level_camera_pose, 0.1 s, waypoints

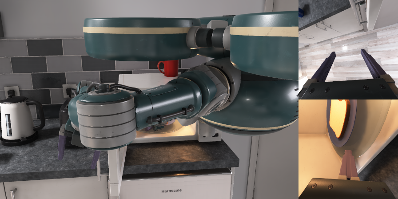R -17 502 1231, -37 59 72, 27 81 -53, 0. L -202 356 654, -29 89 34, 95 31 0, 80. Camera 1479, 0 27 96, 100 1 0
R496626558463559572527581447000 L449589414471589534595531500080

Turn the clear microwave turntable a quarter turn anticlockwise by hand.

R502626556472560575521580444000 L450589413
